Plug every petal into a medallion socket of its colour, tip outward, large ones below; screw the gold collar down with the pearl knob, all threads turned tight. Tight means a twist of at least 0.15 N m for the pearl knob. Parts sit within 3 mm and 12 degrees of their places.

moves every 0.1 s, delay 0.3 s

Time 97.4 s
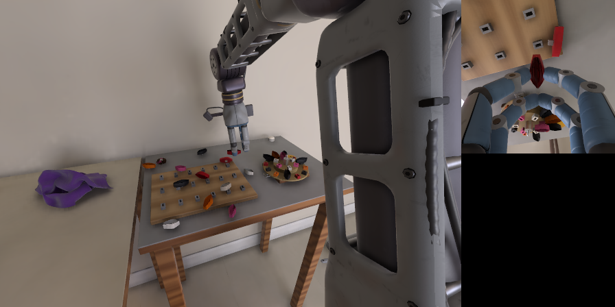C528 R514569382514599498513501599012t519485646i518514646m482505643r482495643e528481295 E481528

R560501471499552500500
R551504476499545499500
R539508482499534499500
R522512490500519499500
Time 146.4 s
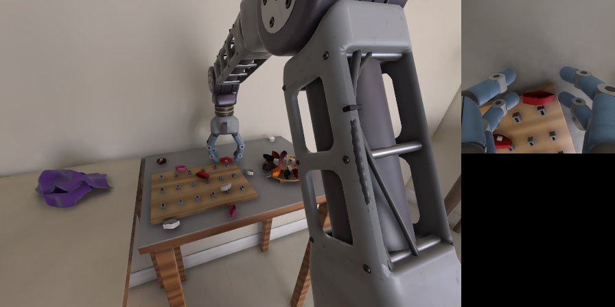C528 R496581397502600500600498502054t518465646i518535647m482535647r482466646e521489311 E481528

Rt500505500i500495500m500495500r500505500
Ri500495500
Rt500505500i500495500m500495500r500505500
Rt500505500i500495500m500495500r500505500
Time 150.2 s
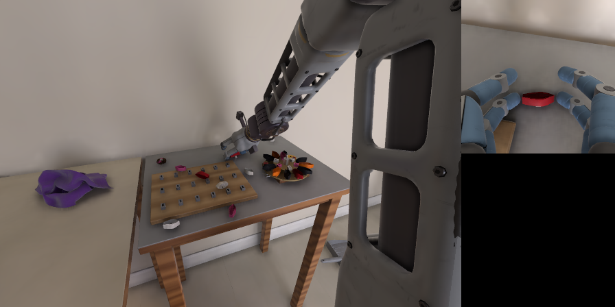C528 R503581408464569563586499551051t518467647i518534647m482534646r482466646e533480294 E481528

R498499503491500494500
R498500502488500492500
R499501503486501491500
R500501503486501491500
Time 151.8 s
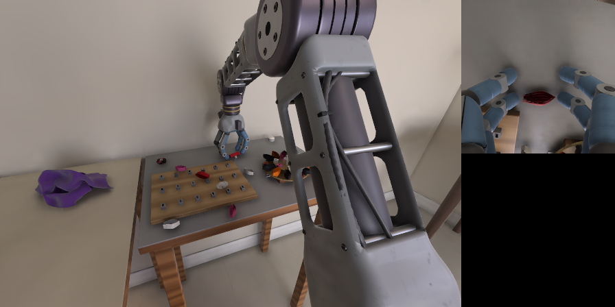C528 R501584410502600501586498551051t518466647i518534647m482534646r482466646e522495321 E481528

R500500500500502501500t500505500i500495500m500495500
Rt500504500i500495500m500495500r500504500
Rt500503499i500496499m500496499
Rt500503499i500495499m500495499r500505499
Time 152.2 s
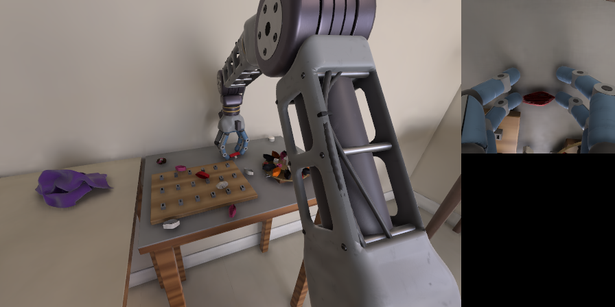C528 R501584410502600501588498548042t518472647i518529647m482530647r482470646e522495321 E481528

hold
R501497500504500502500
R501495499508499504500
R502493497514499508500t500498500i500502500m500498500r500503500
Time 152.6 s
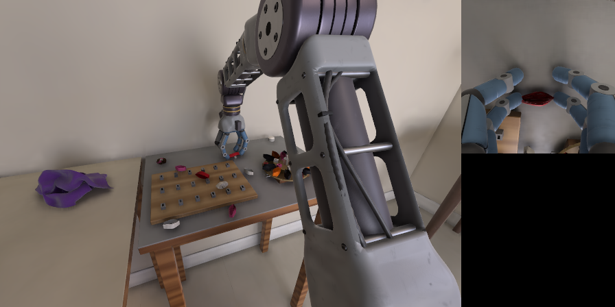C528 R501584410501600502588498548032t518475646i518524646m482528646r482471646e522495321 E481528

R502494497518499512500t500498501
R502493496520498513500i500502501m500497501r500504501
R502496495521498513500m500496500r500505500
R502496495521499513500r500505500
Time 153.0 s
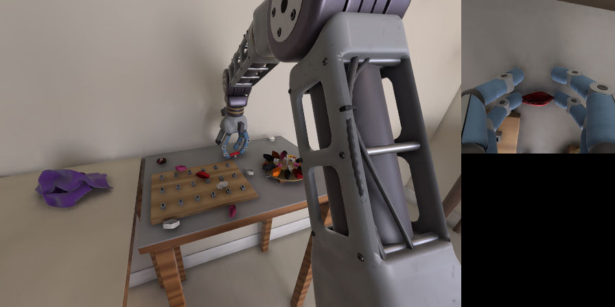C528 R502581410488596523587499549035t518474646i518525646m482529647r482471647e526488311 E481528

R503497496519499512500m500495499r500506499
R503499497516499510500
R502501497513499508500m500494499r500506499
R502501498510499506500
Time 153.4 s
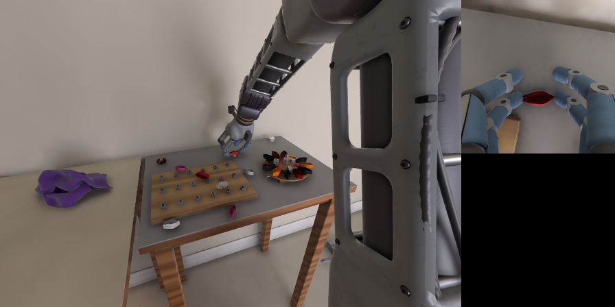C528 R502580409471582549586500550036t518474647i518526647m482529647r482472647e531481298 E481528

R502502500506500504500m500493498r500507498
R501503500
Rm500492498
Rm500492498r500508498
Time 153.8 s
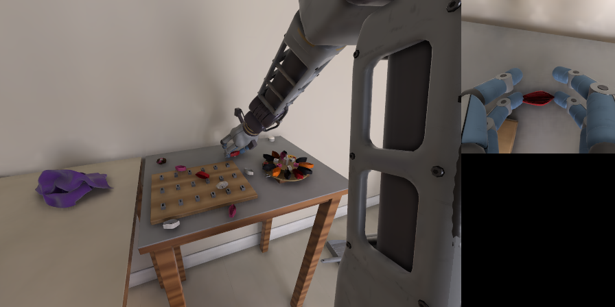C528 R503580408465573559586500551036t518474647i518526647m482528647r482472647e533480294 E481528

hold
Rm500491498
Rt500498500i500503500m500494498r500506498
Rt500494500i500506500m500498498r500502498
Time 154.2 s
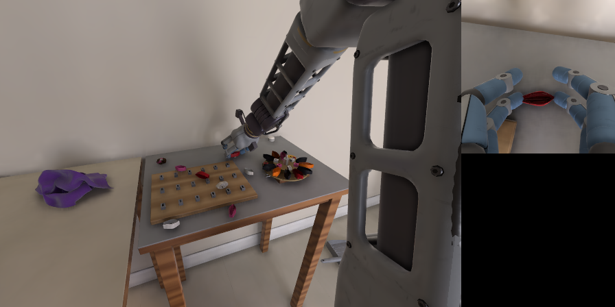C528 R503581408465573559586500551036t518474647i518526647m482528647r482472647e533480295 E481528

Rt500492500i500509500m500502499r500498499
Rm500503499r500497499
Rm500503499r500496499
Rm500504500r500496500
R500497500m500504501r500496501
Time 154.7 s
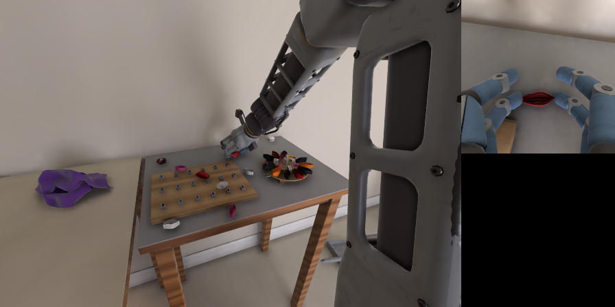C528 R503581408465573559586500551051t518466647i518533647m482530646r482470646e533480295 E481528

R500488500r500497501
R500480500499497499500
R503480501496489497500
R506486501492479493500
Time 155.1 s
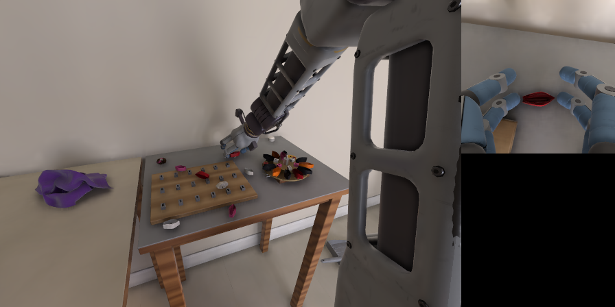C528 R503578408465573559586500551053t518466647i518535647m482534646r482466646e533480294 E481528

R508492502489468489500
R509495503488460485500
R509497503489457482500
R507497503492457480500
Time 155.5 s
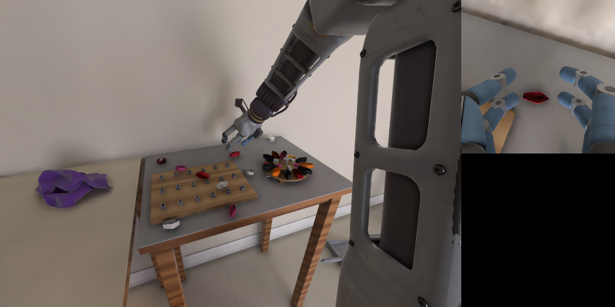C528 R505572408457584534562499579053t518465647i518535647m482535647r482465646e535481298 E481528

R504497504495457479500
R503498504498457479500
R501501502501458479500
R500505501504461481500
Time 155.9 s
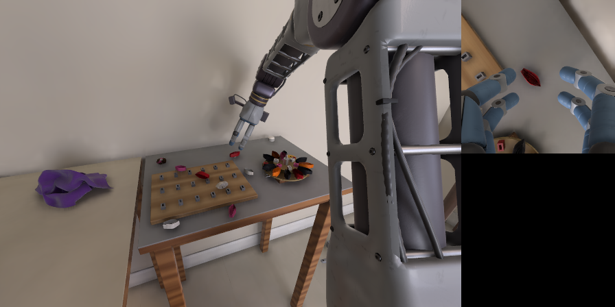C528 R508571408470595504511499599053t518465647i518535647m482535647r482465646e533489314 E481528

R499510501505470486500
R499512501504481491500
R499508500502491496500
hold
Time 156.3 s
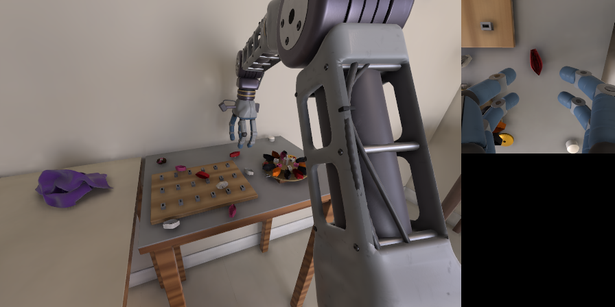C528 R510573409496600498456500590053t518465647i518535647m482535647r482465646e527492318 E481528

R500499500500500500500
hold
R500501500t500503500i500497500m500498500r500502500
R500503499t500506500i500494500m500494500r500506500
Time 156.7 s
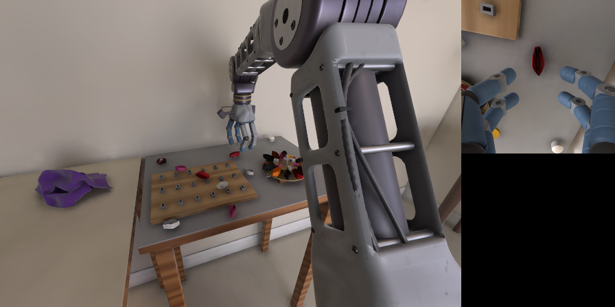C528 R510575409500600500449500586053t518465647i518535647m482535647r482465646e526492318 E481528

R500505499t500509500i500490500m500491500r500509500
R499506500t500505500i500489500m500489500r500511500
R499509500t500505500i500494500m500495500r500505500
R500512500t500505500i500496500m500495500r500505500
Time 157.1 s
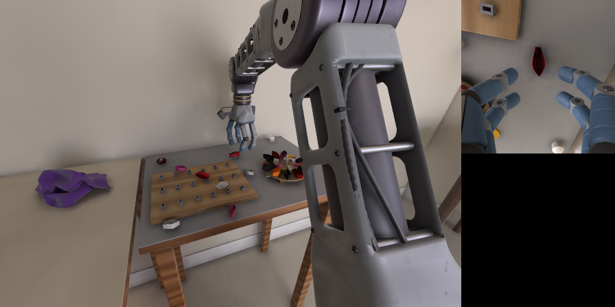C528 R510576409500600500449500586040t518472647i518528647m482528647r482472646e526492318 E481528

R500513500t500505499i500495498m500496499r500504499
R500511500t500501500i500499500m500499500r500500501
R500507500t501500500r500501500
Rm500500501
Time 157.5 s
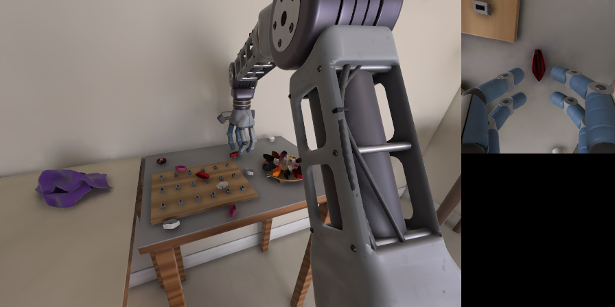C528 R509580409500600500449500586029t518477647i518522647m482523646r482477646e526493319 E481528

Rr500501500
R500500500t500501500
hold
Rt499502500i500497500m500497500r500502500
Rt499505500i500494500m500494500r500505500
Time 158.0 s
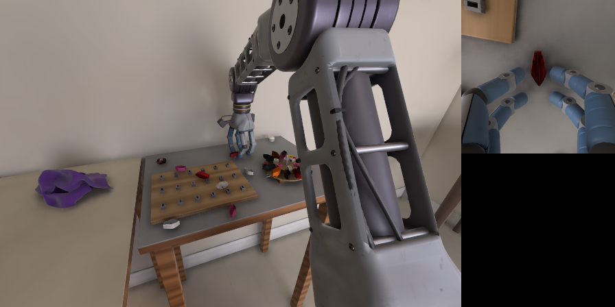C528 R509582409500600500449500586028t519478647i518522647m482522647r482478647e526493320 E481528

Rm500494500r500505500
Rt500505500i500494500m500494500r500505500
Rt500505500i500494500m500494500r500505500
Rt500505500i500494500m500494500r500505500
R500497499t500499500i500499499m500495499r500505500
R501487499t500503499i500495498r500502499
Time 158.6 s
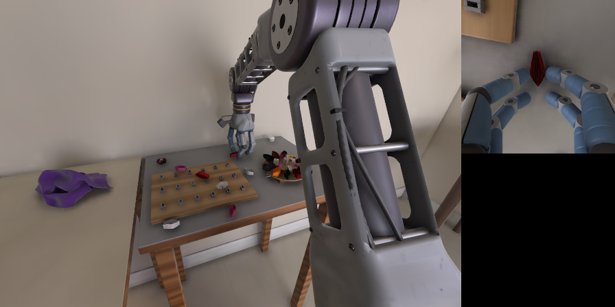C528 R509582409500600500449500586017t518483647i518517647m482515647r482483647e526493320 E481528

R508476498500499500500t500512495i500481492m500485493r500514494
R525466495500496500500t500522490i500470485m500474485r500525486
R543464491500492500500t500526486i500463479m500470481r500530482
R557476487499490500500m500474483r500526484
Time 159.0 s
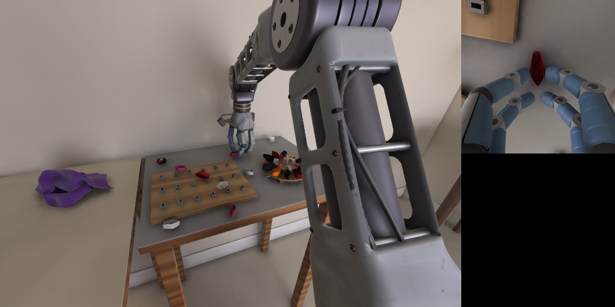C528 R511577408500600500449500586015t518484647i518515647m482508645r482490645e527492318 E481528

R565491486499488499500
R568498485499488499500
R565502485499488499500r500526484
R556510487499490499500
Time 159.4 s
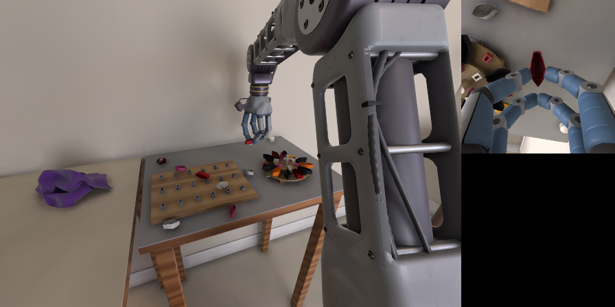C528 R529567404500600499439500579012t518486646i518514647m482504643r482494644e536487311 E481528

R542516491500492499500
R523519495
R508517498
hold
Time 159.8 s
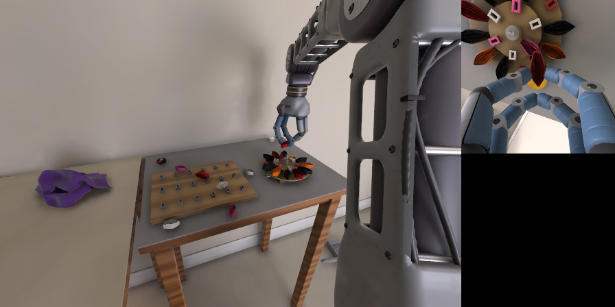C528 R555569398500600499427501568012t518486646i518514647m482504643r482494644e543486307 E481528

hold
R499500501
hold
R500501501500499500500
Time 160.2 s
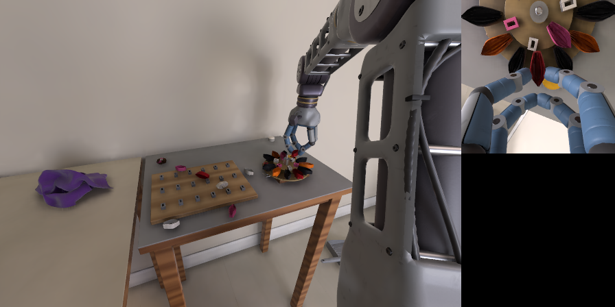C528 R559575397500600499425501567012t518486646i518514647m482504643r482494644e544486308 E481528

R500502501
R499504502
R500505502
R500505502
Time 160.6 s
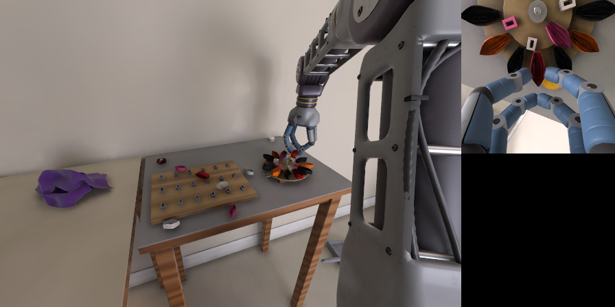C528 R559575397501600499425501566012t518486646i518515647m482504643r482494644e544486308 E481528

R500505501
R500505500
R500504500
R500503500
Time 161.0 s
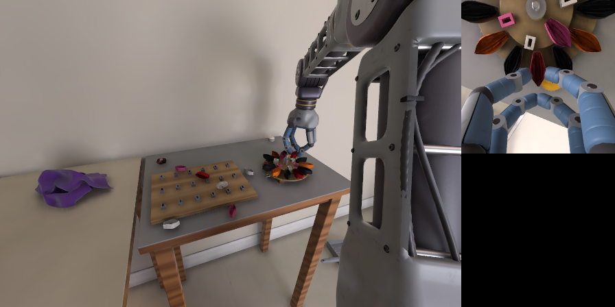C528 R558577398501600499425501566012t518486646i518515647m482504643r482494644e544487309 E481528

hold
hold
Rt500517493i500475488m500482490r500518491
Rt500504499i500494498m500496498r500504498
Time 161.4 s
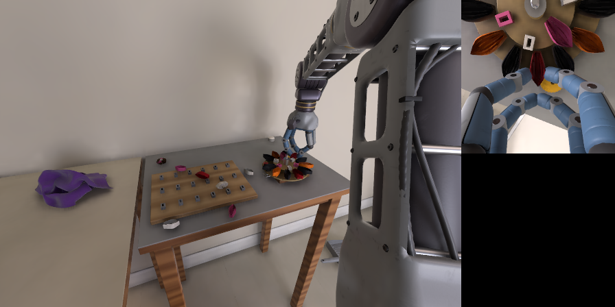C528 R559578398500600499425501566012t518486646i518514647m482504643r482494644e544487310 E481528

Rt500499500i500501500m500501500r500499500
hold
Rt500500499i500501500
Rt500500499i500502500m500500499r500500499
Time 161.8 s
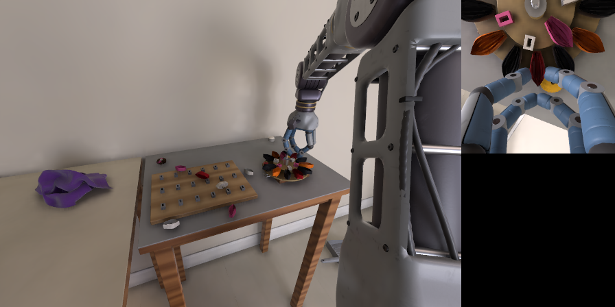C528 R559578398500600499425501566014t518485647i518515647m482505644r482493644e544487310 E481528

Rt500498500i500505501m500503500r500497500
R500500500t500497500i500506501
R499493500i500507501
R496485499500498500500i500507501
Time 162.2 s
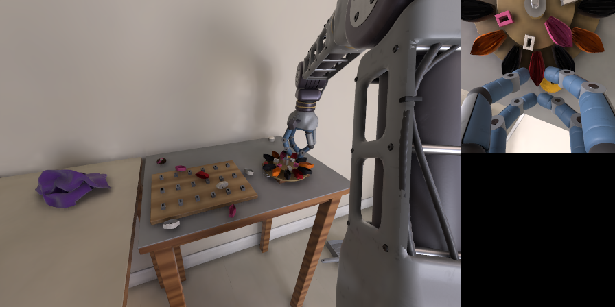C528 R559578398500600499425501566017t518482646i518515646m482506644r482491644e544487310 E481528

R485480496500490500500
R471482492501481499500i500500499m500505501r500496501
R454489487502470498500t500501500i500498500m500508502r500494502
R440496483503461499500m500509502r500494502
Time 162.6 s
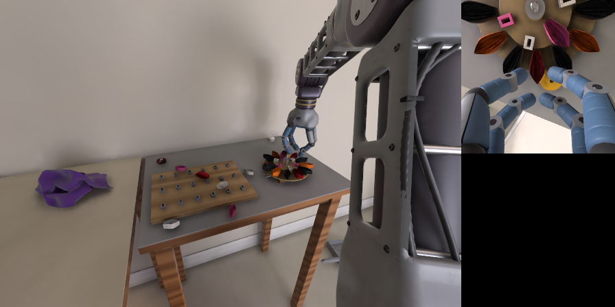C528 R556573397500600499421501561026t518480646i518522647m482509644r482489644e543486308 E481528

R434499481503457499500i500498500r500495501
R433499480504457500500m500504501r500497501
R433499478504457501500
R433499477503456501500
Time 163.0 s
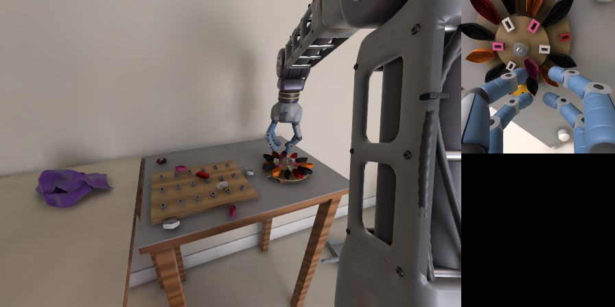C528 R533570391502600504401501513023t518481646i518520647m482517646r482483646e535481298 E481528

R433500477503456502500m500501500
R434501476503457502500
R437502475502457503500
R441504477501459503500
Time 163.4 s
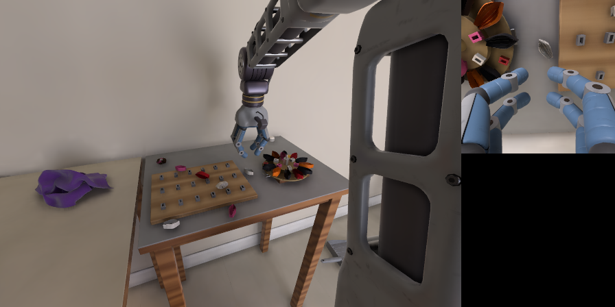C528 R507570383498600508410501457023t518481646i518520647m482519646r482481647e529479290 E481528

R455507483501469503500
R470509488501480502500
R486506494500490502500
hold
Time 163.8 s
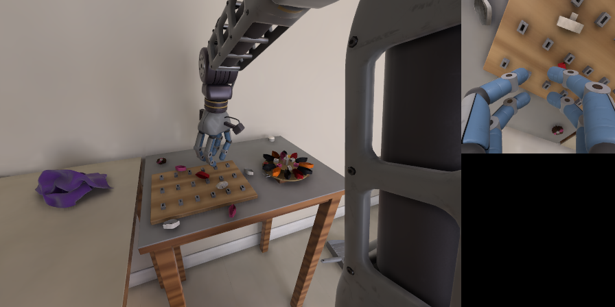C528 R479572373488599507454501411023t518481646i518520647m482519646r482481647e524479288 E481528

hold
hold
hold
hold
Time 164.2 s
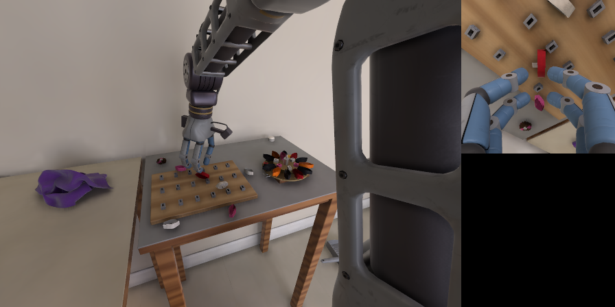C528 R475573372486599506462500408023t518481646i518520647m482519646r482481647e524479288 E481528

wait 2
R500505500500501500500t500499500i500501500m500501500r500498500
R500511500
R500514500500502500500r500499500
R500514500
R500512500
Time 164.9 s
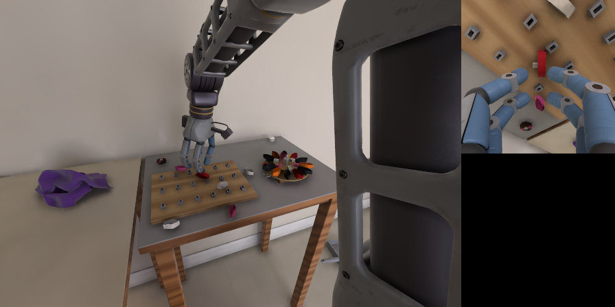C528 R475575371486599506461500408024t518480646i518520647m482520646r482480647e523479289 E481528

R500508500
R500504500
hold
hold
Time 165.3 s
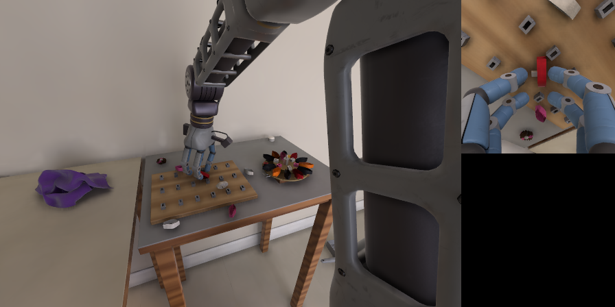C528 R475580372486599506460500409024t518480646i518520647m482520646r482480647e523480290 E481528

Rt500501500i500498500m500499500r500502500
Rt500505500i500495500m500495500r500505500
Rr500505500
Rt500505500i500495500m500495500r500505500
Rt500502499i500496499m500497499r500503499
Rt500505498i500491497m500493497r500507497
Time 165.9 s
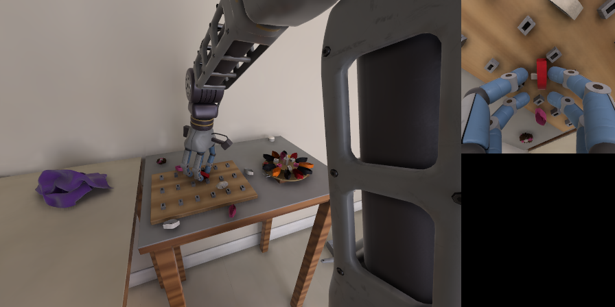C528 R475580371486599506460500409019t518483646i518518647m482518647r482482647e523480290 E481528

Rr500507497
R500499500t500506498i500491497m500494498r500507498
R500491501500501500500t500504499i500494498m500499500r500501500
R500483505500504500500t500503499i500495499m500502501r500498501
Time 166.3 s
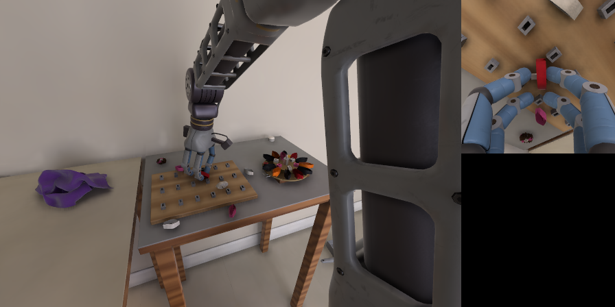C528 R475580372486599506460500409015t518485646i518516646m482511644r482490645e523480290 E481528

R501485521500516500500
R503491539500531500500
R505497555500544500500i500495498
R505500563500550501500
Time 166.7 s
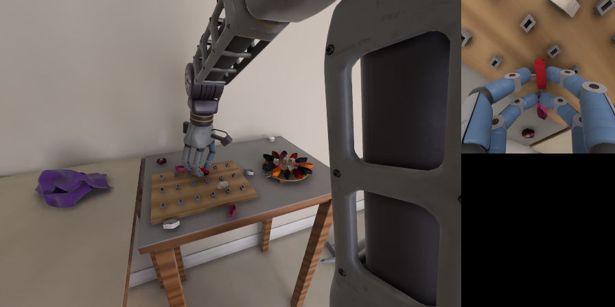C528 R476575375487599508450500413015t518484646i518516647m482510645r482490645e522480291 E481528

R506509559500548501500
R505515549501541500500
R503518530501526500500t500505499i500494498m500499500r500501500
R501518513501512500500t500506498i500493497m500497499r500503499
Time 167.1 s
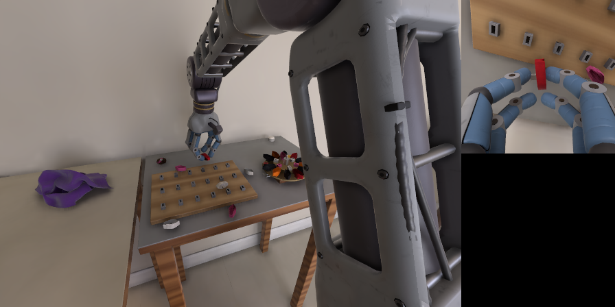C528 R479576400494599514407500463015t518484646i518516647m482511645r482490645e517488308 E481528

R501513503t500505499i500493498m500498500r500502500
R500508500t500504498i500495498m500501500r500499500
R500503499t500504499
Rr500499500
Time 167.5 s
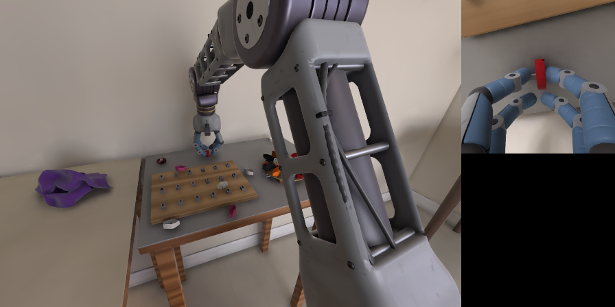C528 R480582408499599515401500487015t518485647i518516646m482510644r482491645e515492315 E481528

R500500500
hold
Rt500503499i500496499
Rt500501500i500499500
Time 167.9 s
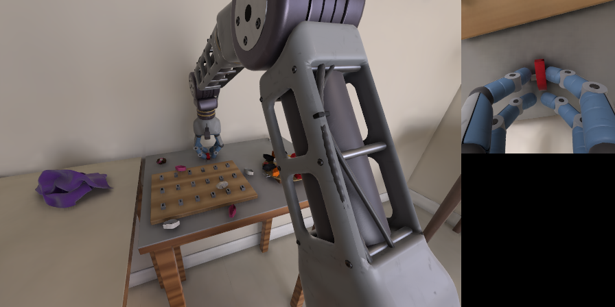C528 R480584408499599516401501487015t518485647i518516646m482511645r482490645e515492315 E481528

Rt500499500i500501500
Rm500501500r500499500
Rt500499500i500501500m500502500r500498500
Rt500499500i500501500
